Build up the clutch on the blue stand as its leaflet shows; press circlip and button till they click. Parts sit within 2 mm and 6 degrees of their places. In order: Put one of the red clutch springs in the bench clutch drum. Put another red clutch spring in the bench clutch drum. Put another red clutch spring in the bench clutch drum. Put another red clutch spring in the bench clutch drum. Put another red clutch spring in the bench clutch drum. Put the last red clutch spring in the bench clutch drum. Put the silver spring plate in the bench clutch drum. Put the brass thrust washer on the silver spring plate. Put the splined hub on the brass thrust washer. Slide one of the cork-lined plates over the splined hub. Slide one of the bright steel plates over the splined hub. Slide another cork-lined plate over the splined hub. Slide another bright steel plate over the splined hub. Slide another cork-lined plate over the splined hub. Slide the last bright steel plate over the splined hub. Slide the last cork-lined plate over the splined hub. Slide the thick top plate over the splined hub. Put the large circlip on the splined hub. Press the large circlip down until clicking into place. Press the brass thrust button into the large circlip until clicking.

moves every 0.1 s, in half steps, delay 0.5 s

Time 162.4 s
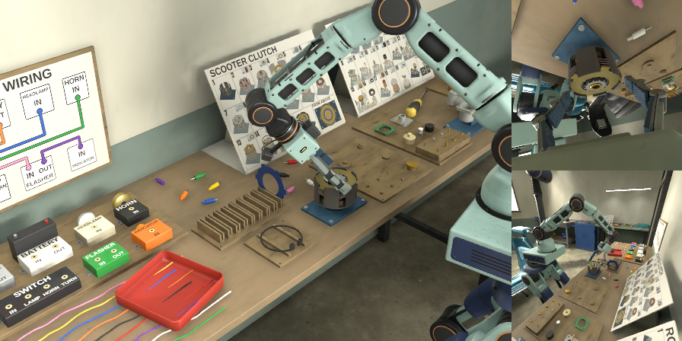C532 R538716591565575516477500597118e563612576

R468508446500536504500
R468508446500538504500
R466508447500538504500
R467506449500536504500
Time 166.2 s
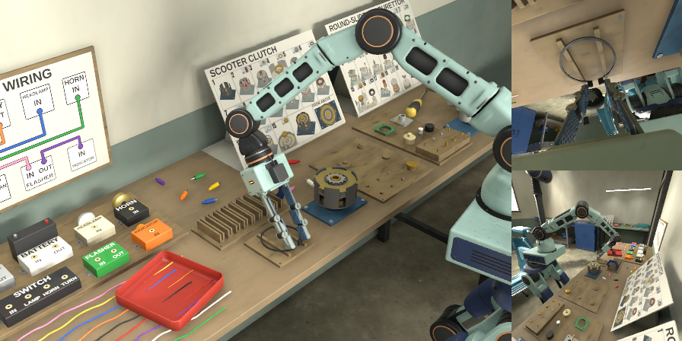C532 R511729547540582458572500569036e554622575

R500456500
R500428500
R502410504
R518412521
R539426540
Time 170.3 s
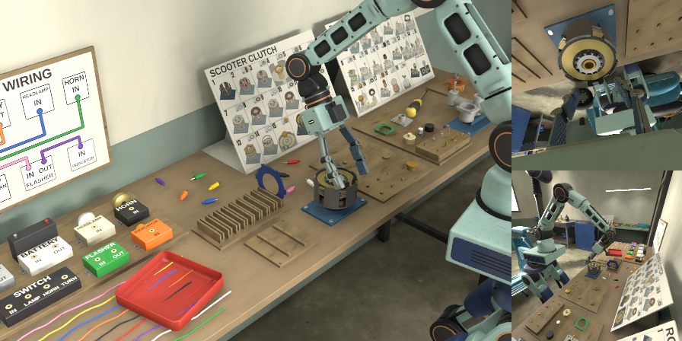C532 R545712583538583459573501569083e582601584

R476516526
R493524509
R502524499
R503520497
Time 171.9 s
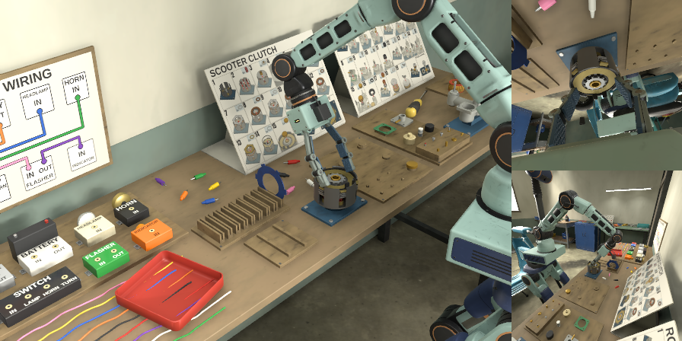C532 R538716591539582458573501569083e576610589

hold
hold
R512500488500500500468
R524496474e519478494
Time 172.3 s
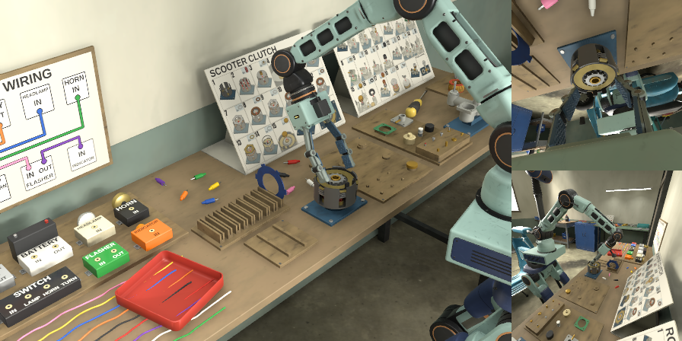C532 R537713591539582458573500569082e577609588

R533492466501500502500
R533496466
R524504474
R510510487500500500500
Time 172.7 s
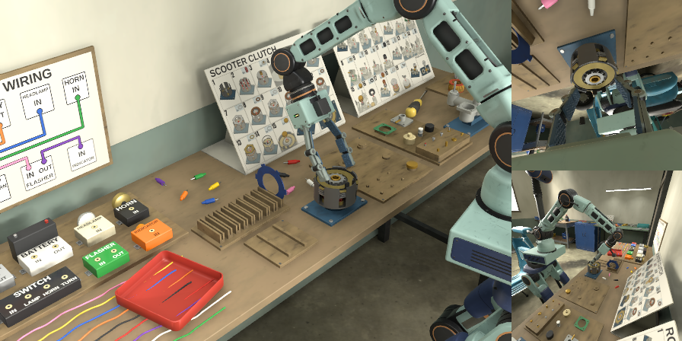C532 R538712591539582458573500569082e577608588

R503508497
hold
hold
R500500500500500500477
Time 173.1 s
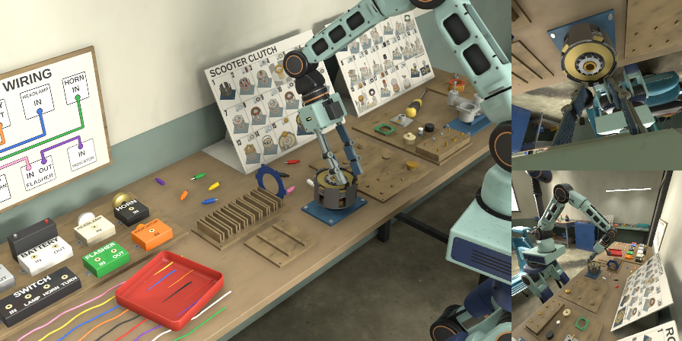C532 R545711584538583459573500569050e581602585

hold
hold
hold
hold
hold
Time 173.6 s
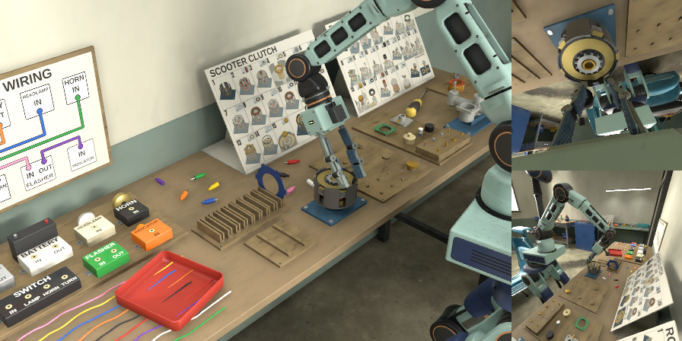C532 R545713583538583459573500569050e582602585

R498500501500500500492
hold
hold
hold
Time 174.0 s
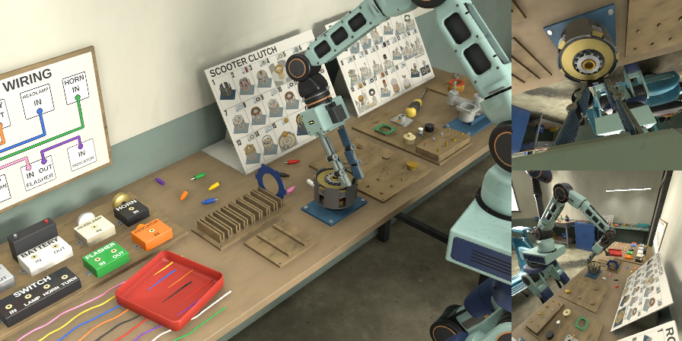C532 R545713583538583459573500569035e582601584

hold
R498498501
R498496501
hold
hold
hold
R498498501500500500515
hold
R500502500
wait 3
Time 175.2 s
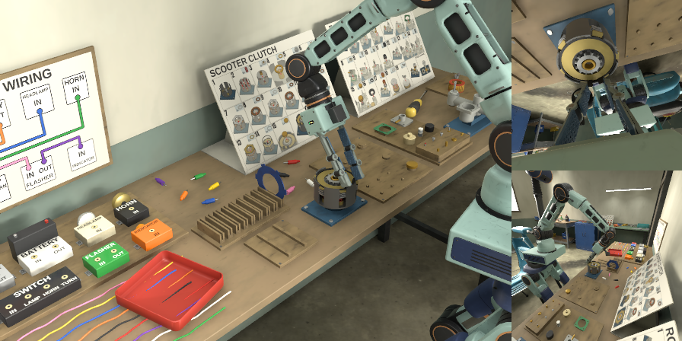C532 R545713583539583459573500569036e582602585

R503484503501500502500
R511470510503500503496
R535474531508500508500
R555488552515500513500
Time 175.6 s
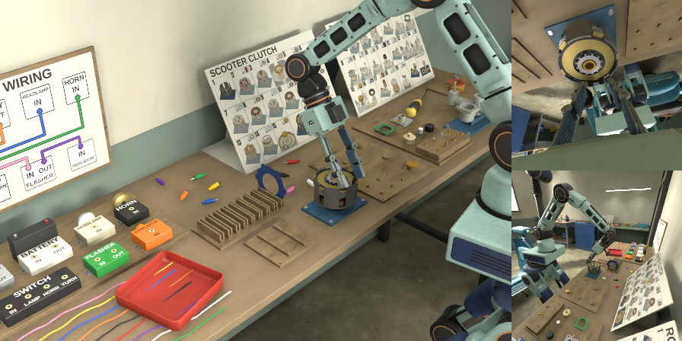C532 R545713583539583459573500569050e582602585

R568498566518502516500
R572504569518500516500
R572508569518500516500
R573508568518500516500
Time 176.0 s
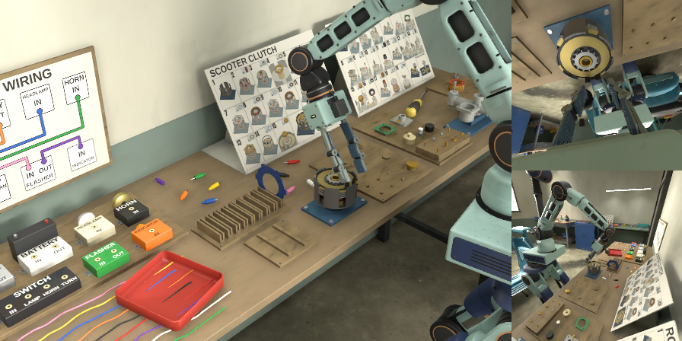C532 R547709585537584461572500569048e584599583

R574506570520500515500
R572508569520500515500
R573508568521500517500
R573508568521500517500
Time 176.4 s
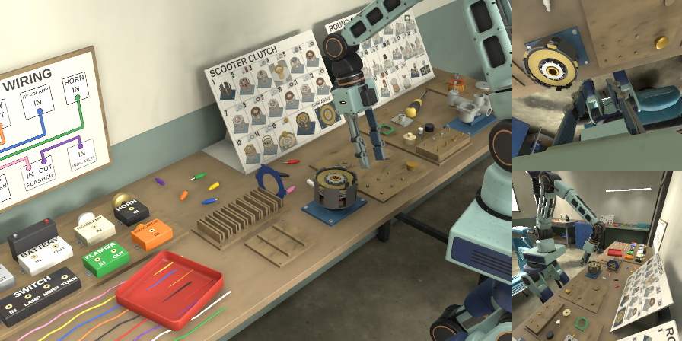C532 R562709599526592472573501568046e597590579

R571514567518502516500
R563522560516502513500
R544536542513500510500
R525546522509500505500e515514530
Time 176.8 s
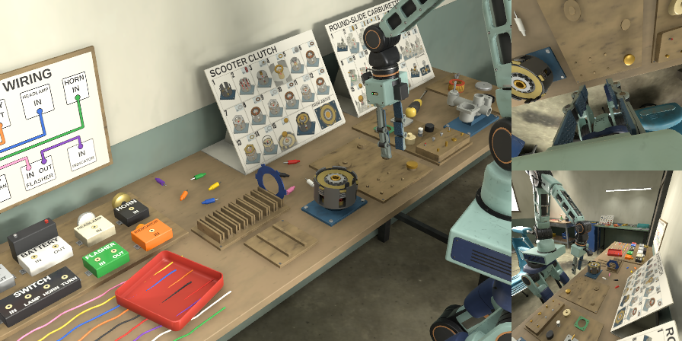C532 R578711614513598485573501568046e608585574

R508540509
R502526504
R499512498
hold
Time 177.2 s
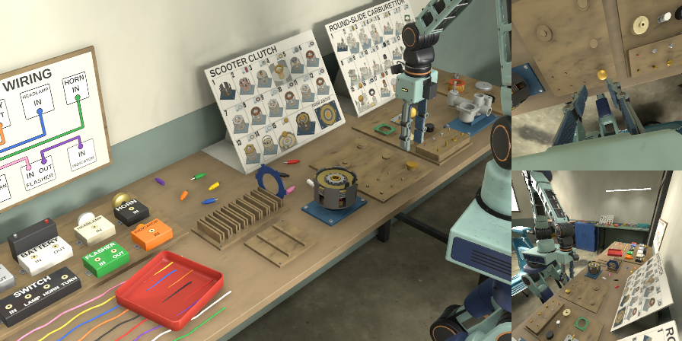C532 R592715628502600498574500568046e616583573

hold
hold
hold
hold
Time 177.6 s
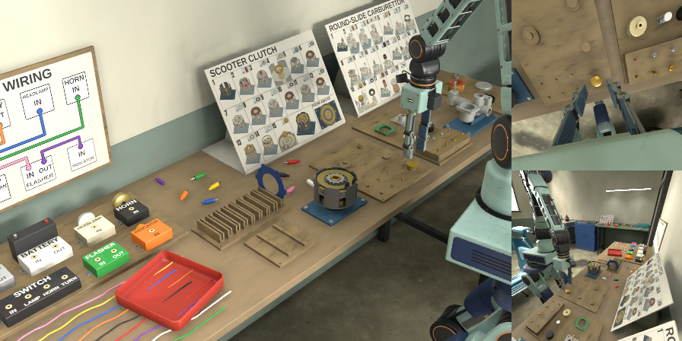C532 R594722630500600500574500568046e618586578

hold
R499512503
R499526503
R499536503
R498538501
R498528501
R500518500
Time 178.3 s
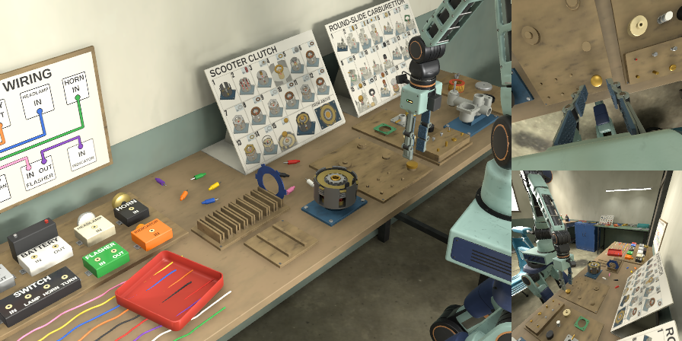C532 R594723629500600500574500568046e618586579

R500508500
hold
hold
R500500500501500502474
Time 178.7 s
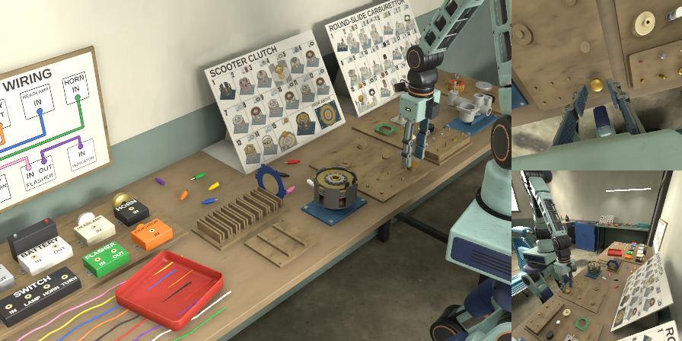C532 R594730630500600500574500567046e616589584

hold
hold
hold
hold
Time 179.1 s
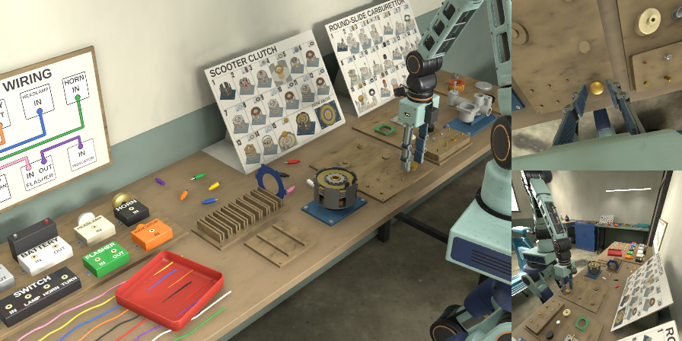C532 R594732630500600500574500567046e616590586

hold
hold
hold
R500480500
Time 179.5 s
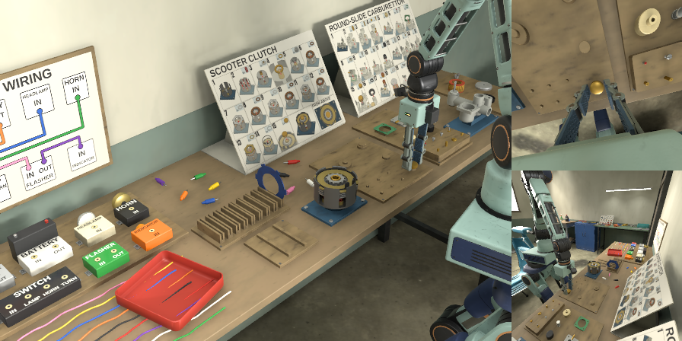C532 R594732630500600500574500568029e616590586

R500456500
R500426500
R500406500
R488400492
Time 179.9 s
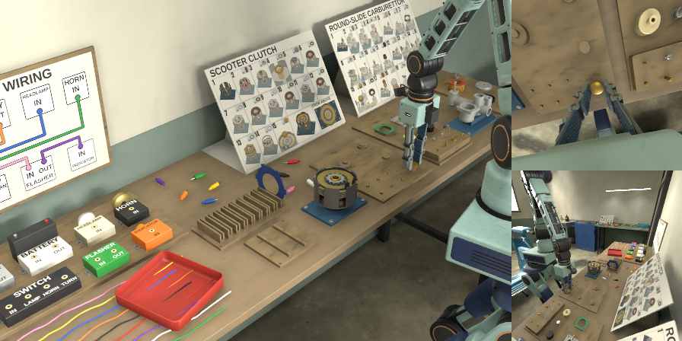C532 R594732630500600500574500567029e616590586

R472410482497500499500
R445440463
R421472445
R411492436
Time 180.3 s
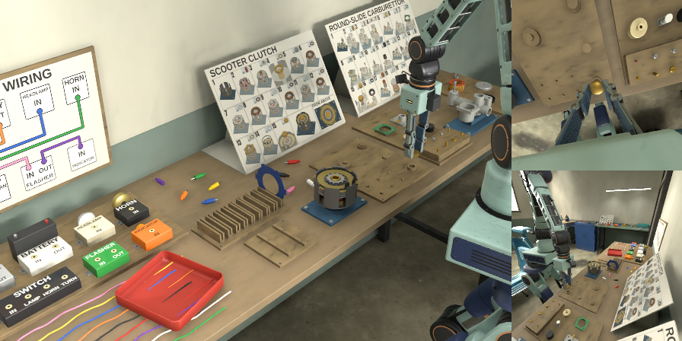C532 R594720630500600501574500567029e618586579

R409496437
R410496439
R409496437
R409496437
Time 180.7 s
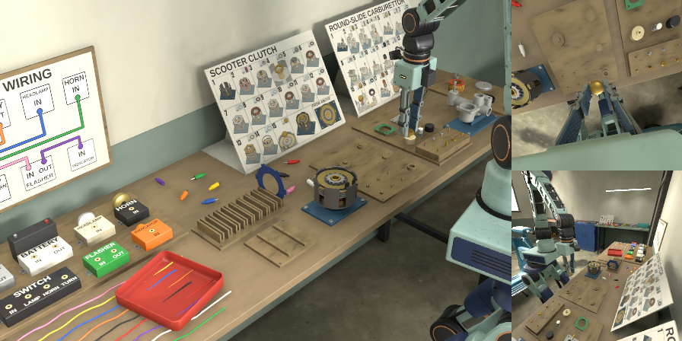C532 R585704624500600500574500567029e618580565

R409496437
R412496438
R415500441
R434514454e473512518
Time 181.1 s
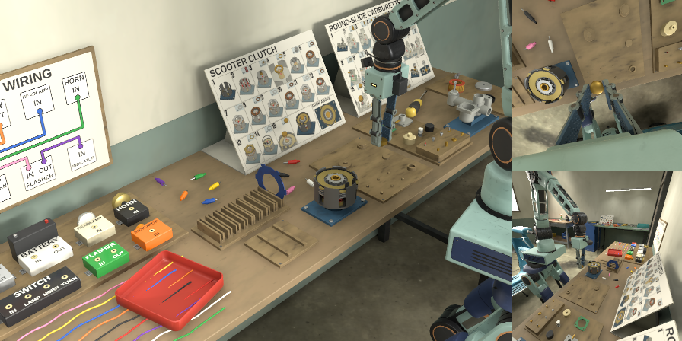C532 R566703610501600500574499568029e613579560

R458530468
R478532485
R493524494
R500514500
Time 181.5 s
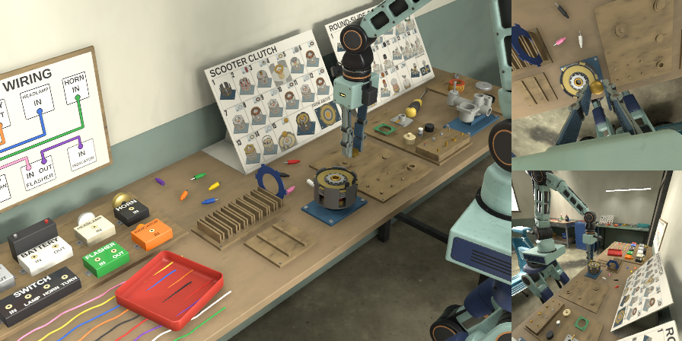C532 R546702597501600500574499568029e606580560

hold
hold
hold
hold
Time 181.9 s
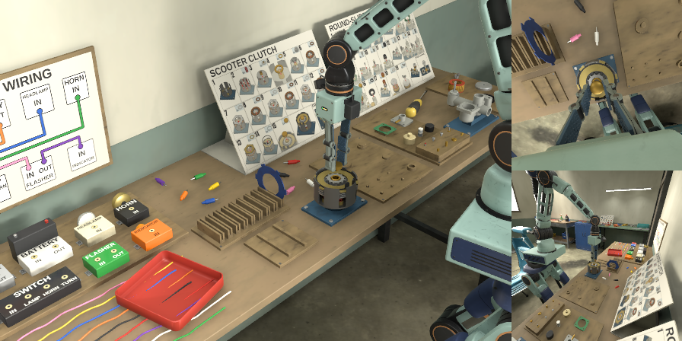C532 R538708591501600500574499568029e600583564

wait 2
R502510499
R502522499
R502524499
R500518500
R500510500
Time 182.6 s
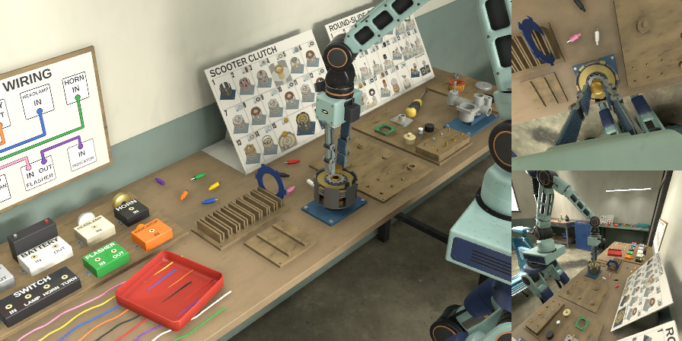C532 R538709591500600500574500568029e599583565

hold
hold
hold
R500504500
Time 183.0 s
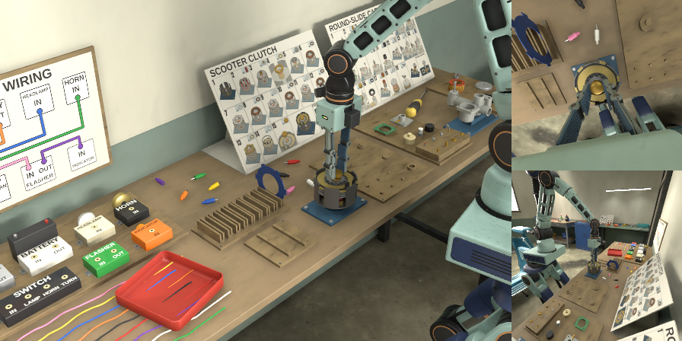C532 R538713591500600500574500568029e598584566

R500508500
R500510500
R500512500
hold
R502510499
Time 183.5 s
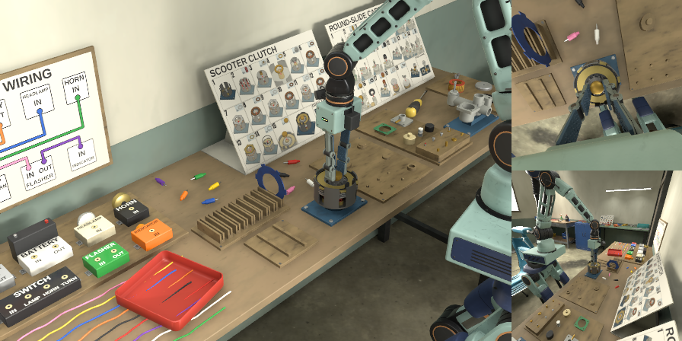C532 R538714591500600500574500568029e597584567

hold
hold
R502506499
R502500499
R502498499
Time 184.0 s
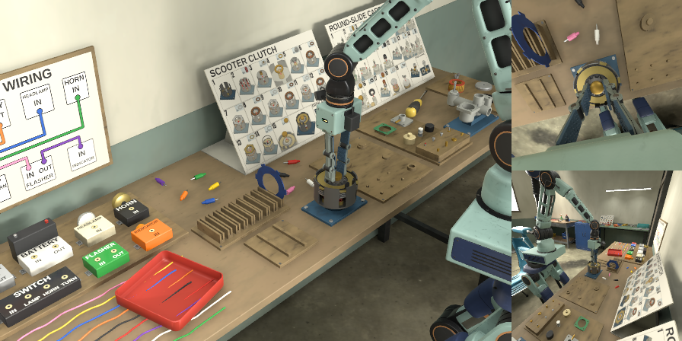C532 R538714591500600500574500568029e597585567

R502494499
hold
R500494500
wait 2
R500496500500500500513
R500498500
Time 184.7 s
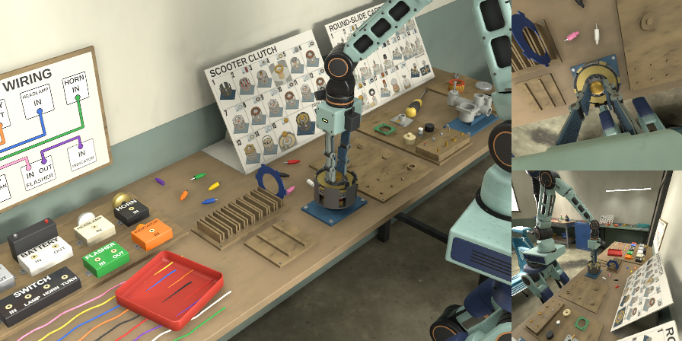C532 R538714591500600500574500568029e597585567

R500500500
hold
hold
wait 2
R500500500
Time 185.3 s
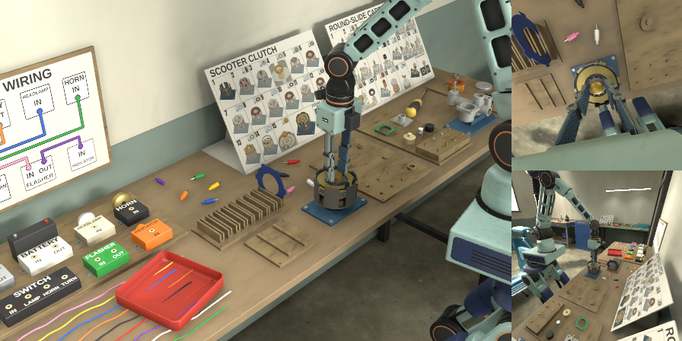C532 R538714591500600500574500568041e597584567

R500490500
R500470500
R503444497
R509422492
R514414487
R516424482
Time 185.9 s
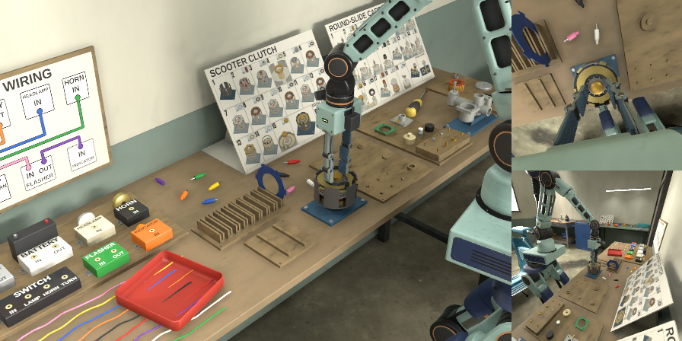C532 R538714591500600500574500568042e597585567

R514444483
R512464488
R507482495
R501494497
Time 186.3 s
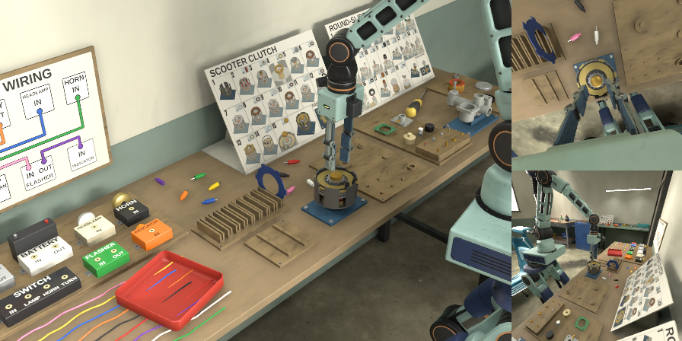C532 R539703590500600500574500568042e603581560

hold
R500500500
hold
hold
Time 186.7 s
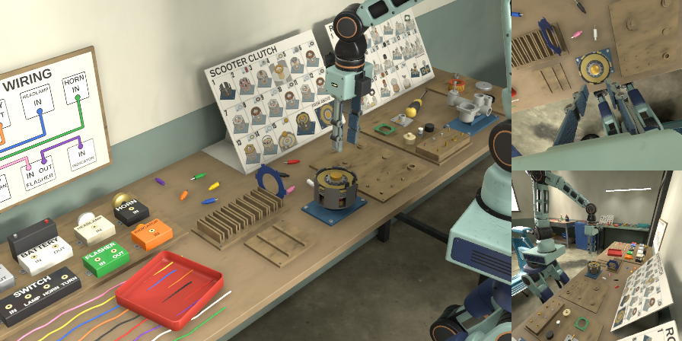C532 R542690586500600500574500568042e609577551

hold
hold
hold
hold
